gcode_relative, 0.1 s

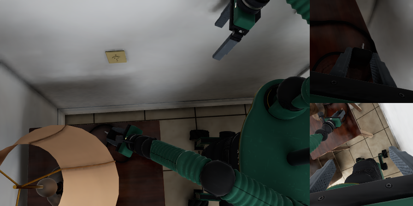R 333 -303 517, 31 23 -92, -9 -96 -27, 110. L 671 -79 55, 62 -25 -75, -38 -92 0, 39. Camera 500 114 1406, 1 -24 -97, -100 -5 1

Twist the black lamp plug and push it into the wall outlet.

T2 G91 G1 X-1.8 Y-4.7 Z12.2 A1.8 B-3.2 C-2.3 S29.2
